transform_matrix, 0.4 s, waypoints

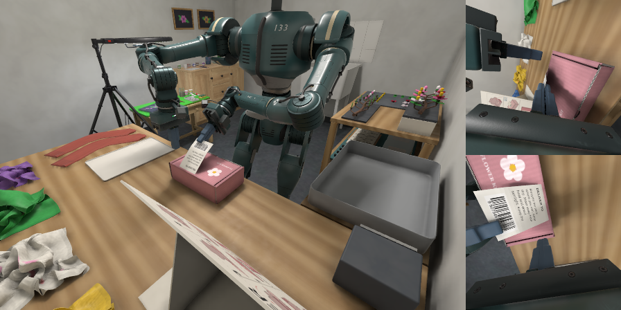R 474 -132 129, 0 0 -100, 99 -10 0, 0. L 411 -73 134, 86 -9 -51, -50 5 -86, 0. Base. Camera 886 370 450, -72 -48 -51, -55 84 -2
right matrix: 0.102 0.995 -0.002 0.474 0.995 -0.102 -0.002 -0.132 -0.002 -0.002 -1.000 0.129; gripper: 0.000
left matrix: -0.105 -0.504 0.858 0.411 -0.995 0.053 -0.090 -0.073 0.000 -0.862 -0.506 0.134; gripper: 0.000
base: 0.000 0.000 0.000

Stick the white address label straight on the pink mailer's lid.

right matrix: 0.096 0.995 0.004 0.485 0.995 -0.096 0.004 -0.064 0.005 0.004 -1.000 0.103
left matrix: -0.112 -0.514 0.851 0.395 -0.994 0.060 -0.095 -0.071 -0.003 -0.856 -0.517 0.108
